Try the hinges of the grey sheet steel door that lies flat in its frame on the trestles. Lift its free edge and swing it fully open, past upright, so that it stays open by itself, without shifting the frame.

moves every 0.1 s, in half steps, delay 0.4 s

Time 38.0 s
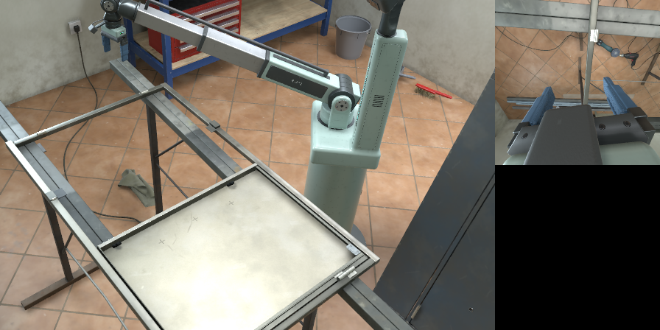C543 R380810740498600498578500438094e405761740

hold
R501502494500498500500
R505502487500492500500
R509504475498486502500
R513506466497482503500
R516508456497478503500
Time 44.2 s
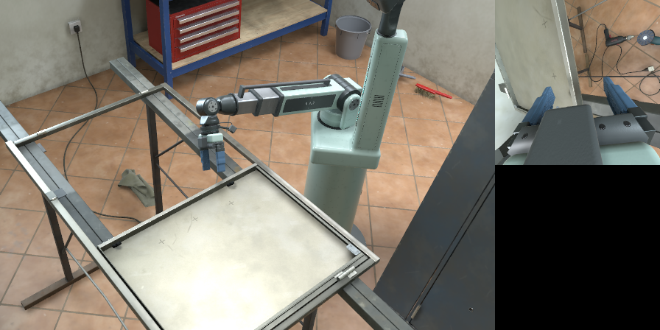C543 R486850613514580441447556563094e500807660

R531532462483496482500
R528526467490498490500
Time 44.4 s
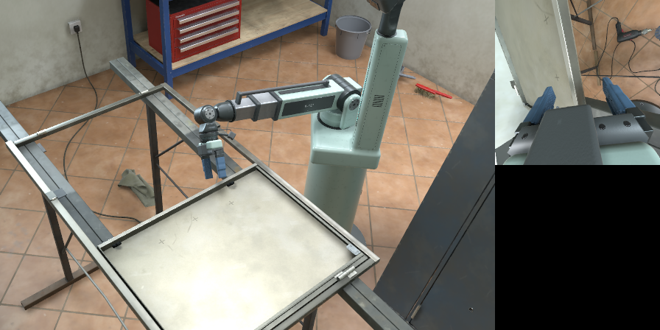C543 R488854609522573435452566558086e498814659

R522520474
R514514485
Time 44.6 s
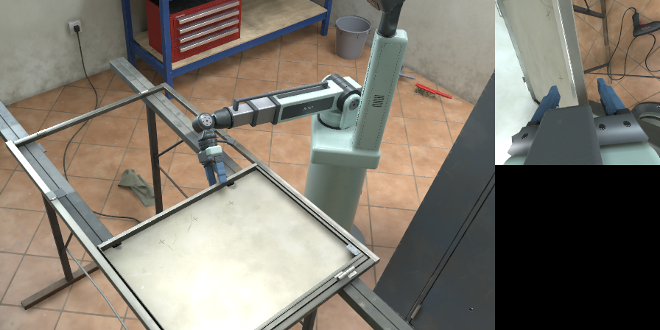C543 R492859604531563428459577549064e496825658

hold
hold
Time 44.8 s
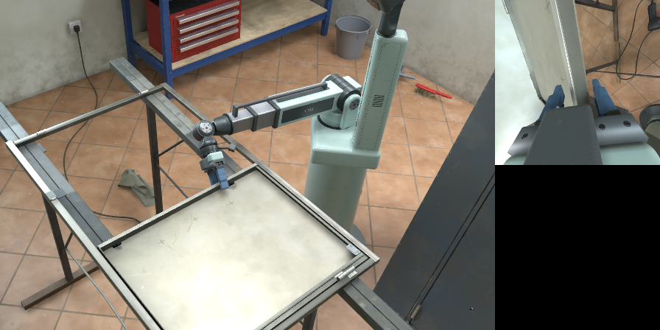C543 R495862600534558426462580546048e497830656

R500498500
R500490500
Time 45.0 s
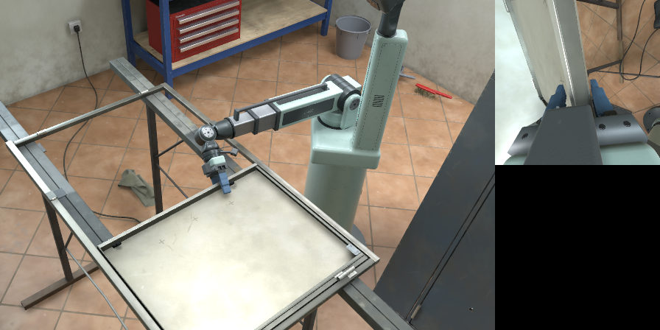C543 R497863598534558426462581545048e498831655

R500480500
R500466502
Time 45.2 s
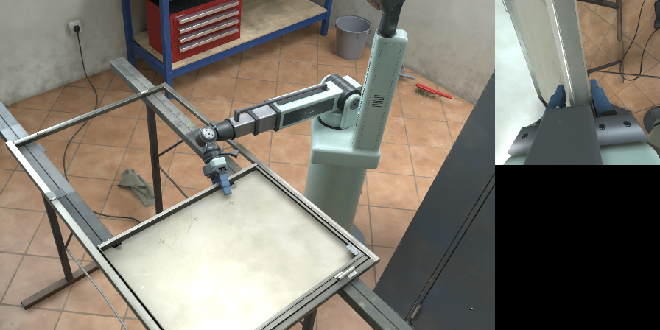C543 R497864598534558426462581545048e498832654

R500448502
R500432500
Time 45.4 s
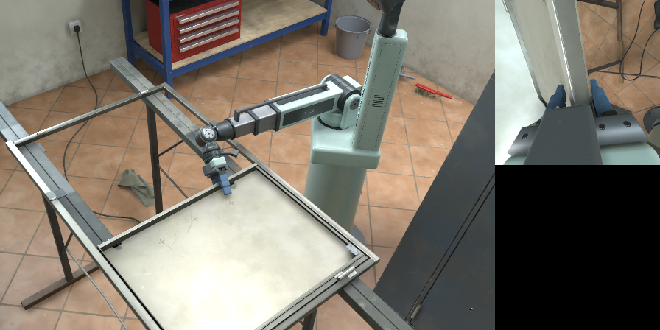C543 R497863598534558426462580546049e498831654

R502422500500500500493
R502410498
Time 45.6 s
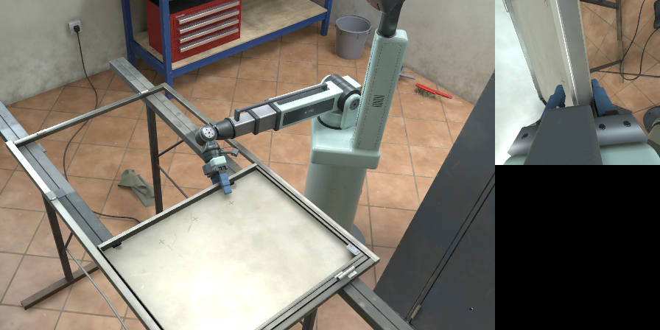C543 R497862598534558426462580546052e498830654

R505398495500500500490
R508386491
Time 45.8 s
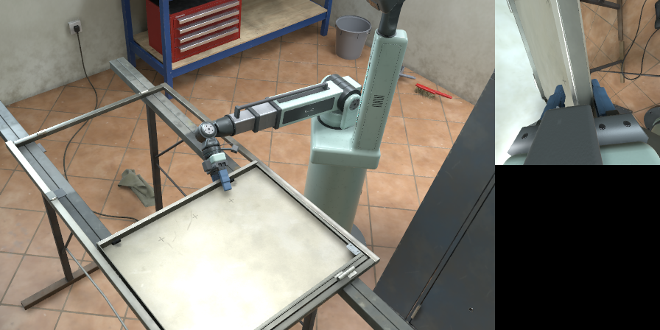C543 R496856598534558426462581546052e498825654

R511378488500500500486
R516380483502500502500
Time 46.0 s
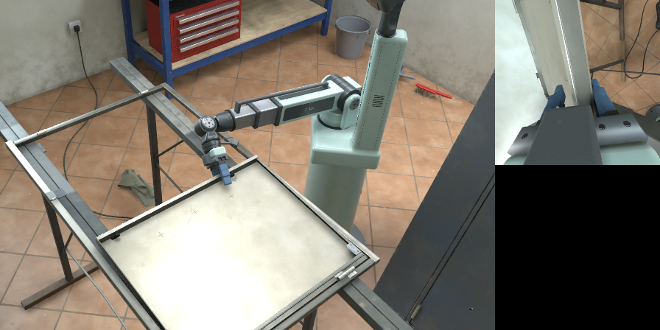C543 R496848598534558426462581546052e498818654

R519380478502500502492
R522380474502500502500
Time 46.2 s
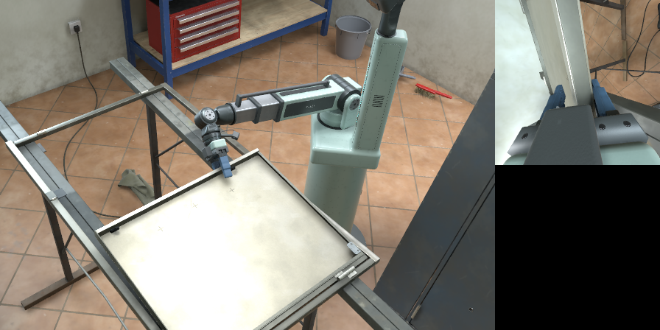C543 R497837598534558426462580546045e498809654

R525380471503500503500
R528382467503500503500
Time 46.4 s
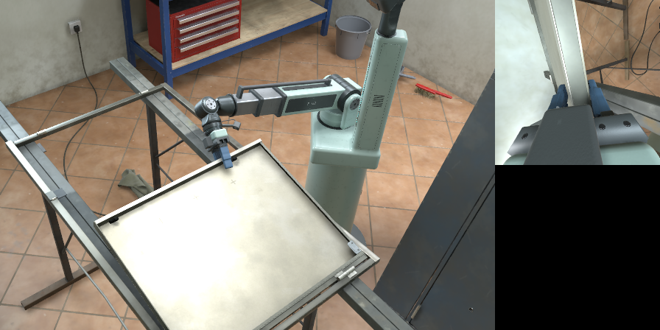C543 R498825597533559426462580546042e499798652

R530382464503500503492
R533386460503500503500
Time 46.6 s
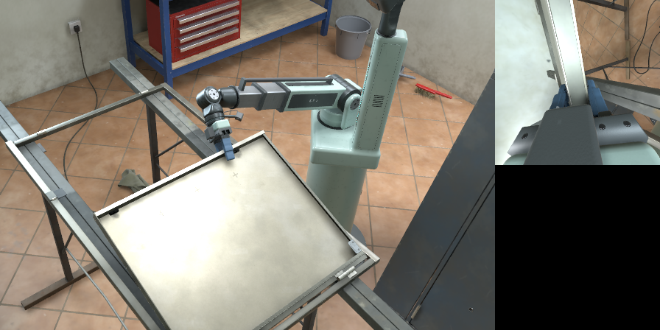C543 R500814594533560427461579547038e501788650

R536388457503500505500
R539394453505500505500
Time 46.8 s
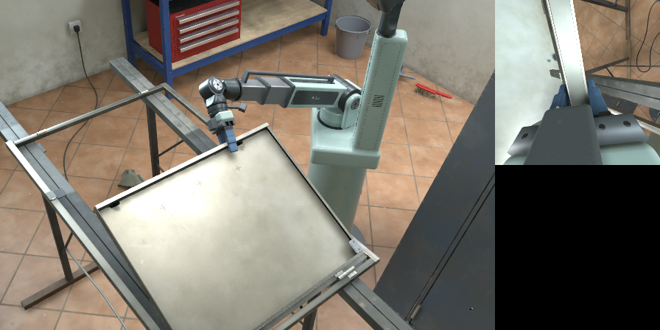C543 R502803591532562428460577549038e503777646

R542392450505500505500
R544398446505500505500
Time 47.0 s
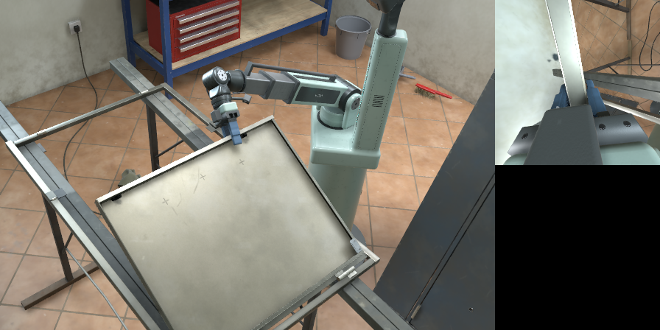C543 R505794588531563429459576550034e504772644

R547400443505500505510
R550404439507498506500
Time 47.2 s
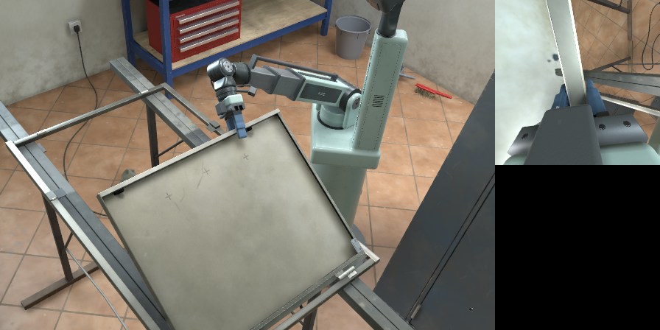C543 R508784584530565430458575551033e507762640

R553408436507498506500
R555414434507500506500
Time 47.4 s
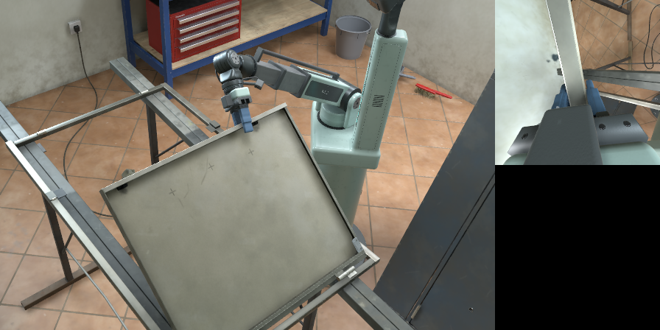C543 R514772578528567432456572553033e513747631

R556416430507500506500
R558422429507500506500
